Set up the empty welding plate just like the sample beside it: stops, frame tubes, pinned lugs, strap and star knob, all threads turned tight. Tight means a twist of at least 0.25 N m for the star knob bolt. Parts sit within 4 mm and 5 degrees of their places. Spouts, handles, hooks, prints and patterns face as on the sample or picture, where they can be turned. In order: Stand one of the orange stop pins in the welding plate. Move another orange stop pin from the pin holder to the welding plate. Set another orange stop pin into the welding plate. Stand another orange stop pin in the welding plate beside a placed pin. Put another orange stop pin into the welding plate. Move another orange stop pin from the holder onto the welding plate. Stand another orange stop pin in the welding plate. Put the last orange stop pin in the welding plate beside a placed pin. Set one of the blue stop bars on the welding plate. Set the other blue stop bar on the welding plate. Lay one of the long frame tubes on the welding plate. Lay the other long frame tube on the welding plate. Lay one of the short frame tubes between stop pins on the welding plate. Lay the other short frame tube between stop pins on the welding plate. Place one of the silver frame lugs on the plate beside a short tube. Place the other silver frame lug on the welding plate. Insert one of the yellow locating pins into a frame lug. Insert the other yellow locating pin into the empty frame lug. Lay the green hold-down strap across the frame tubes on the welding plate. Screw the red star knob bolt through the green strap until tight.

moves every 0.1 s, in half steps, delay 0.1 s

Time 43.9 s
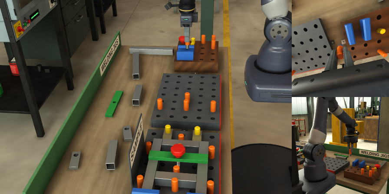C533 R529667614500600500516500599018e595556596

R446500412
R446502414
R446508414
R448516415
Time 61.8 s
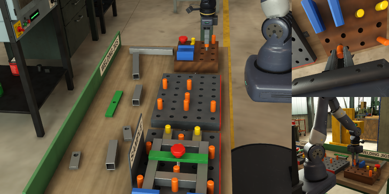C533 R556679634500600501517499599018e602555602

R498500398
R497500395
R497498395
R496500397
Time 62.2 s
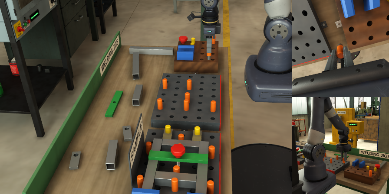C533 R555679608500600501517499599018e607553592

R496502397
R496504397
R496508397
R496520401
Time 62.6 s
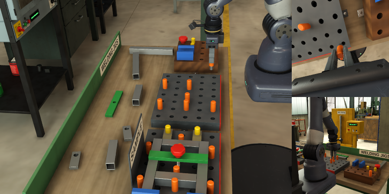C533 R555679587500600501517499599018e607553588

R496530411
R496536440
R498534470
R498522489
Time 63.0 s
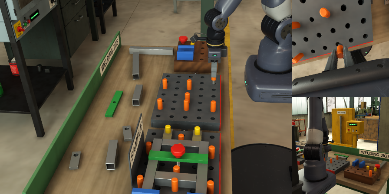C533 R554686568500600501517499599018e596556581

hold
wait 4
R501498503
hold
hold
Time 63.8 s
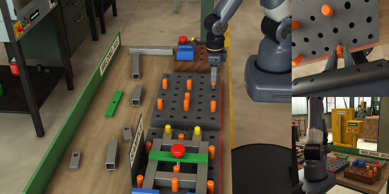C533 R554688567500600500517500599018e595556581

hold
R503506502
R504514501498500499500
R503520499
R502522501
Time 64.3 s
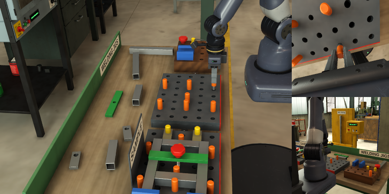C533 R554691567501600500517500599018e594557580

R502522501
R502520501
R500510500
hold
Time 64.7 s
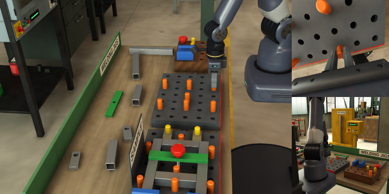C533 R554695567501600500517500599018e588559578

hold
R501502503500500500510
R501502503500500500506
hold
hold
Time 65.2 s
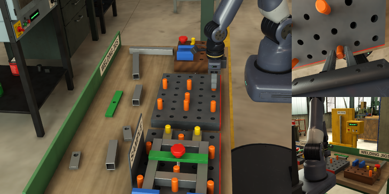C533 R554696567501600500517500599024e587559578

R500494500500500500511
R500478500
R502458504
R505440522
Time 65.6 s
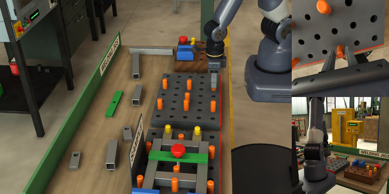C533 R554692567501600500517500599035e593557580

R507434543
R511448570
R514466591
R515482601
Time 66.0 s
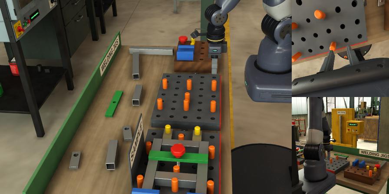C533 R556680579501600500517500599035e608553588

R516492604
R516498606
R516500606
R515500608
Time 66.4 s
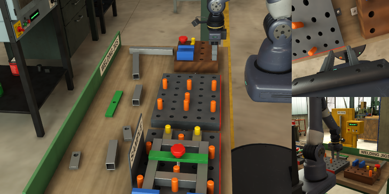C533 R559678602501600499517501599035e611553591

R513500607
R514502605
R514502605
R515502608
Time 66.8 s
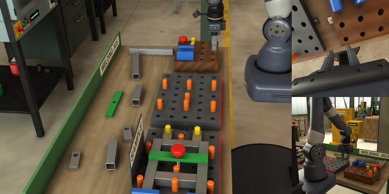C533 R563678625501600499517501599035e608554598

R515500608502500501500
R513502607
R513504607
R514508605
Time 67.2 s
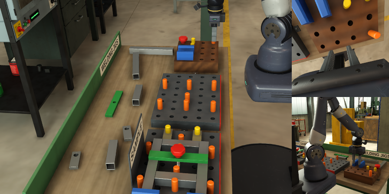C533 R566678648500600499517501599035e604556609

R513510600
R510516576
R507518548
R503512524
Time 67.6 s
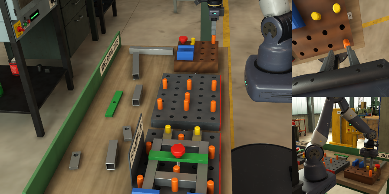C533 R569680666500600499517501599035e601559618

hold
hold
hold
hold
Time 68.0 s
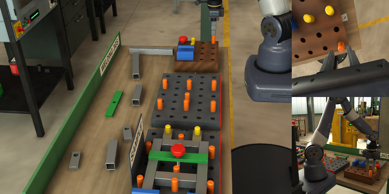C533 R569682669500600500517500599035e600560620

hold
R499500497
hold
R501500498
hold
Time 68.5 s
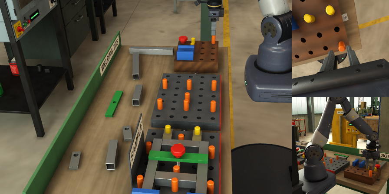C533 R569682669500600500517500599035e600560620

hold
R502516504500498500500
R503532507
R501538506
R502534501502500501474
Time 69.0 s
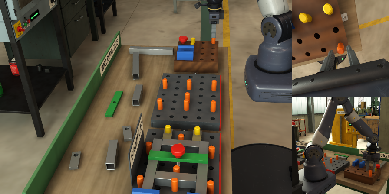C533 R569687670500600500516500599035e599562623

R501522498
R500510500
hold
hold
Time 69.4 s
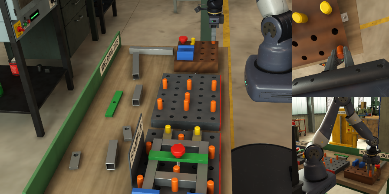C533 R569691670500600501516499599018e597564626

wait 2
R500482500
R501462498
R500452493
R494456484
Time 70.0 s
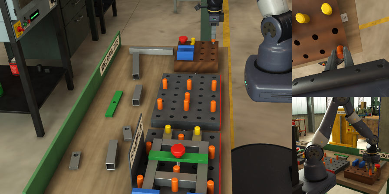C533 R569686669500600501516499599018e600561622

R481468459
R470480430
R463488411
R460492404
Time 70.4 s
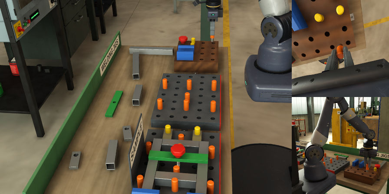C533 R564679658500600501516499599018e601557612

R460496404
R460498404
R460500401
R458500403
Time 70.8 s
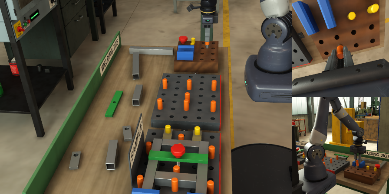C533 R555679637500600501516499599018e600556602

R458500403
R458500403
R459500406
R457500405
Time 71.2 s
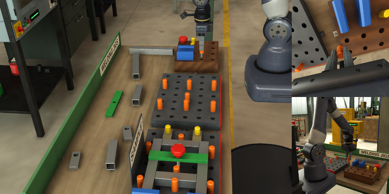C533 R546679615500600501516499599018e598556596

R457504405
R457510405
R458520408
R463530418
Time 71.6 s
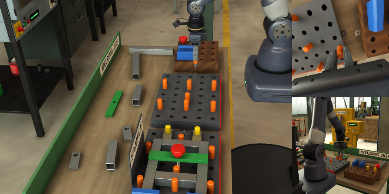C533 R537681594500600501516499599018e590558590

R474536445
R487534472
R495522489
hold
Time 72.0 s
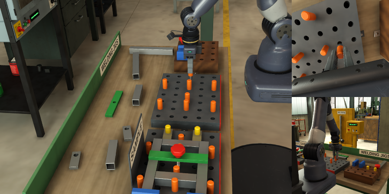C533 R532688584500600501516499599018e582561586

hold
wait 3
R501498503
hold
hold
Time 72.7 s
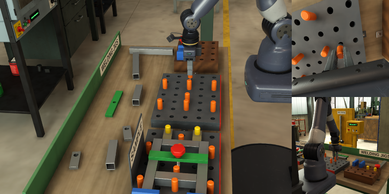C533 R532689584500600500516500599018e582561586

hold
R501506503
R499514504
R501518503
R502520501
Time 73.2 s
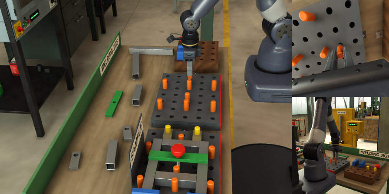C533 R532691584500600500516500599018e580562587

R502522501
R502522501
R502512501
hold
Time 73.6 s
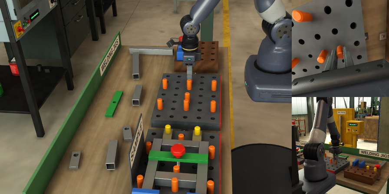C533 R532695584500600500516500599018e577564586

hold
R502500501498500499510
R502500501498500499506
R502502501500500500500
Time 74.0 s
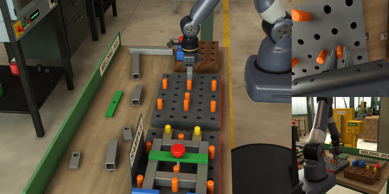C533 R532696584500600500516500599022e576564586

R500500500
R500486500
R502464501
R501444513500500500516
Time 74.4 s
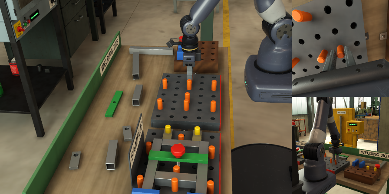C533 R532694584500600500516500599024e577564586

R500430533
R501438560
R500460587
R498480604
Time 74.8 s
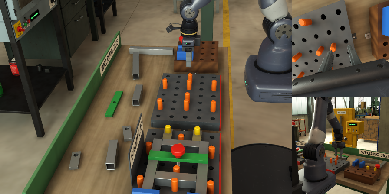C533 R532680594500600500516500599040e588559590

R498492609
R499500607
R498506609502502501500
R498514594
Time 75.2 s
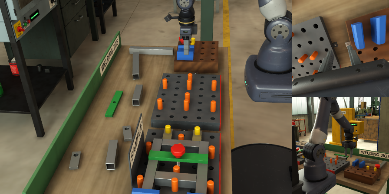C533 R531679617500600499516501599040e588559598

R498520565
R499516535
R501508513
hold
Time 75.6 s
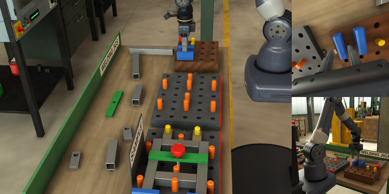C533 R531682630500600500517500599040e584562605

hold
R502500501
hold
R502508501
R502526501
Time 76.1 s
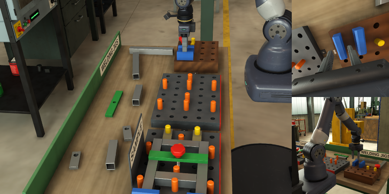C533 R531683630500600500517500599040e584562606

R502538501
R500540500
R500530500500498500474
R500516500
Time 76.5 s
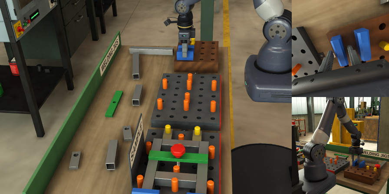C533 R531691630500600500516500599037e578565608

R502506501500500500500
hold
hold
hold
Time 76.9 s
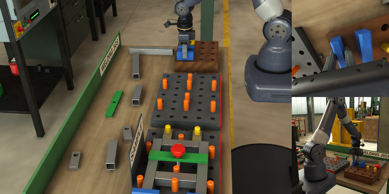C533 R531692630500600500516500599024e578566609

hold
R502480501
R501456498
R498428489
R494410472
R488418449
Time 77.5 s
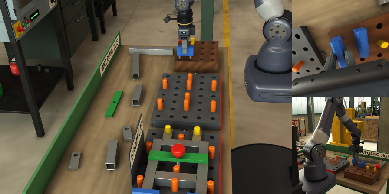C533 R530681628500600500517500599024e586560603

R482436426
R477458411
R475474404
R474486401
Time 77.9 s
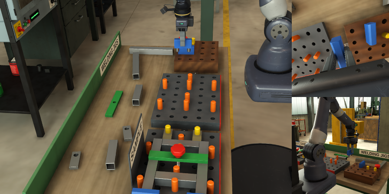C533 R527670614500600500516499599024e591558597

R474492401
R475496400
R475498400
R474498401
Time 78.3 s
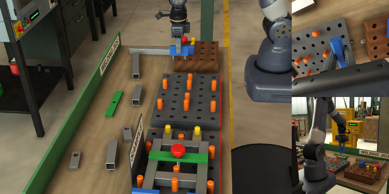C533 R520668589500600501516499599024e588559588

R474496401
R474496401
R475496400
R474496401
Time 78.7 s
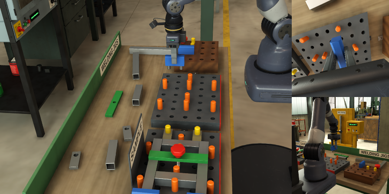C533 R514669567500600500516500599024e582561580

R473498399
R474504401
R475510404
R476524410
